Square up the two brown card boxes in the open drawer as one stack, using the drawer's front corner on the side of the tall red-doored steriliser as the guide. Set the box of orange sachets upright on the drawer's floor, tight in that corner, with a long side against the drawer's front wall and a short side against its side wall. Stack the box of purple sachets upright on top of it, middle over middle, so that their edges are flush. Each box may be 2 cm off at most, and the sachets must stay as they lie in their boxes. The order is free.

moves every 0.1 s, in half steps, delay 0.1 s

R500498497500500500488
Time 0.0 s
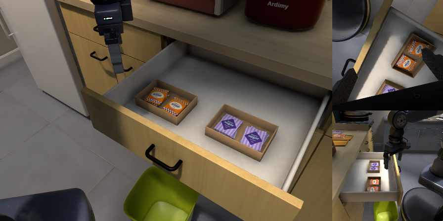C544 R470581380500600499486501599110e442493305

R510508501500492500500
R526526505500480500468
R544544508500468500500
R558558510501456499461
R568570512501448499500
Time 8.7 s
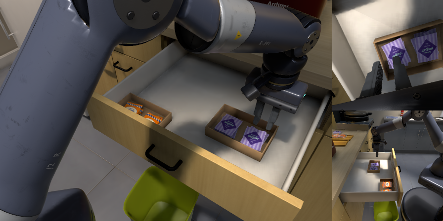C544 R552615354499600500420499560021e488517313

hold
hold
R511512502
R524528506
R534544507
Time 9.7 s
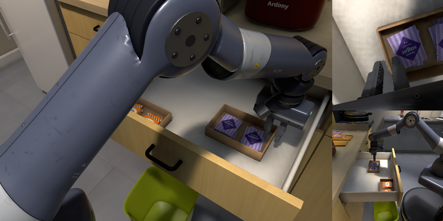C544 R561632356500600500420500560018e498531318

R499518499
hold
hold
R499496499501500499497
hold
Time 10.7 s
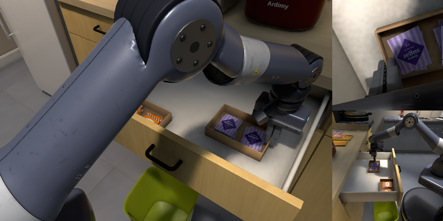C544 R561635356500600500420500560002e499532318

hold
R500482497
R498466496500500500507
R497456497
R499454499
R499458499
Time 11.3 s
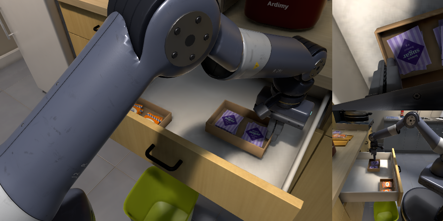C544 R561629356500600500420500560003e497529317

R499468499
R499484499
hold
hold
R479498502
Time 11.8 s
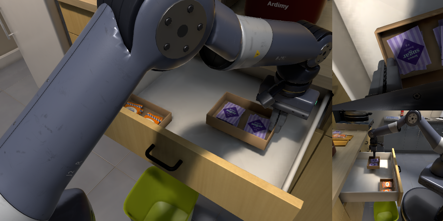C544 R561622356500600500420500560003e496527316

R456498509
R435496514
R419496517
R409496519
R406498522
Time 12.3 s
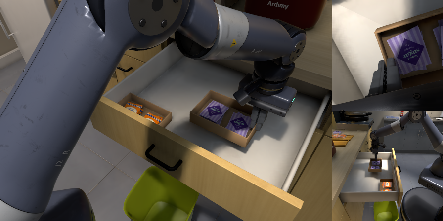C544 R545622360500600500420500560003e485518318

R403498522
R402498521
R403498522
R403498522
R405496521
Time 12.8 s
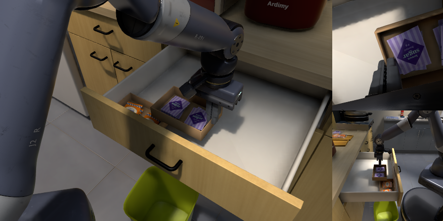C544 R519622367500600500420500561003e472509320

R406496519
R410498520
R420500519
R440502512
R456508506
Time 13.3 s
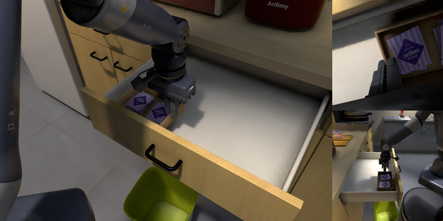C544 R497622372500600500420500560003e462505321

R473512502
R483512501
R491510498
R494506497
R496504499
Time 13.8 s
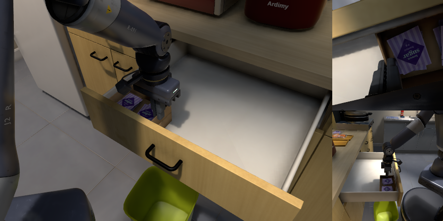C544 R490625373500600500420500560003e459505323

hold
hold
hold
R497500497500500500518
hold
hold
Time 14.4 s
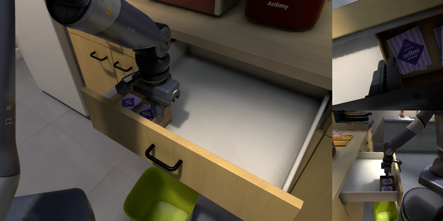C544 R490626373500600500420500560005e459506323

hold
hold
hold
R500488497
R500470497
R501448496500500500505
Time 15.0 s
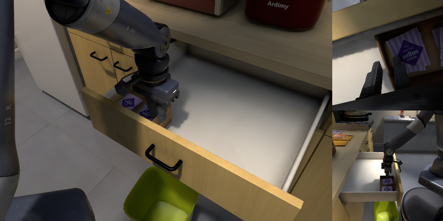C544 R489624373500600500420500560021e458504322

R501428490
R503418476500500500527
R508418459
R511424450500500500533
R509434449
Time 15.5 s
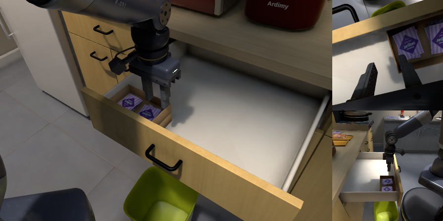C544 R491604367500600500420500561048e452496307

R507446457500500500523
R504462469
R505476480
R502490491
hold
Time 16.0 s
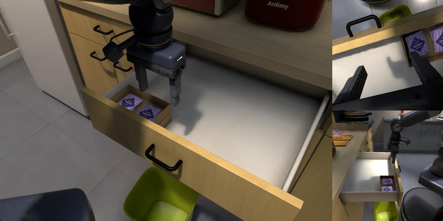C544 R492593358500600500420500561075e448492299

hold
hold
hold
R501500499
hold
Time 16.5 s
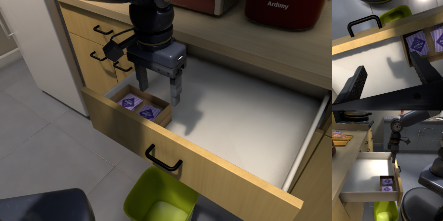C544 R492593358500600500420500561075e449492299

hold
hold
hold
hold
hold
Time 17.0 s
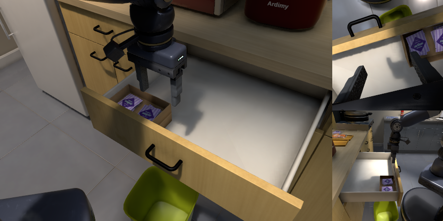C544 R493593358500600500420500561075e449493299

done
